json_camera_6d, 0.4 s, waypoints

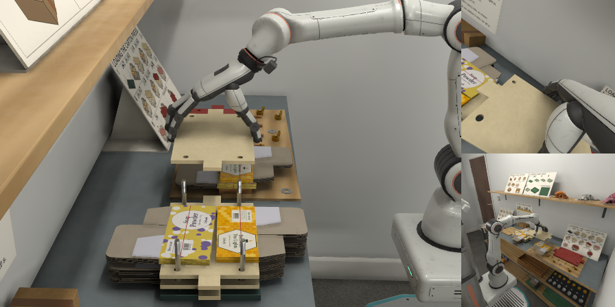R -38 -34 1511, -2 92 38, -100 -2 -1, 136, tips 21 -33 165, 30 168 165, 6 168 167, -18 168 162, -40 157 139. Base. Camera 759, 1 -91 -42
{"arm": {"position": [-0.038, -0.034, 1.511], "rotation": [0.001, 0.385, -0.923, -1.000, -0.017, -0.008], "gripper": 0.136, "thumb": [0.021, -0.033, 0.165], "index": [0.030, 0.168, 0.165], "middle": [0.006, 0.168, 0.167], "ring": [-0.018, 0.168, 0.162], "little": [-0.040, 0.157, 0.139]}, "base": [0.000, 0.000, 0.000]}

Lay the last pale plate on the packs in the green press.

{"arm": {"position": [-0.037, 0.008, 1.419], "rotation": [0.010, 0.377, -0.926, -1.000, -0.014, -0.017], "gripper": 0.136, "thumb": [0.019, -0.021, 0.170], "index": [0.030, 0.155, 0.170], "middle": [0.006, 0.158, 0.170], "ring": [-0.017, 0.163, 0.164], "little": [-0.040, 0.156, 0.139]}, "base": [0.000, 0.000, 0.000]}
